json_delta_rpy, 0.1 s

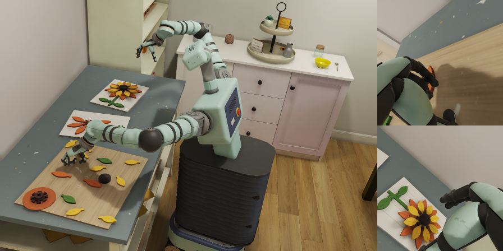R 516 -111 299, 0 0 -100, 100 0 0, 81, tips 13 -10 103, 18 89 104, 3 90 105. L 558 519 30, 1 1 -100, -72 -69 -1, 26, tips 13 -13 91, 13 -65 92, 5 -37 62. Base. Camera -250 1630 1173, 23 -80 -56, -94 -34 10

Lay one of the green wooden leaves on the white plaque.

{"left": {"position": {"x": -11.0, "y": 18.8, "z": 0.0}, "rotation": {"roll": 0.0, "pitch": -0.2, "yaw": 3.9}, "grip": 0.31}}
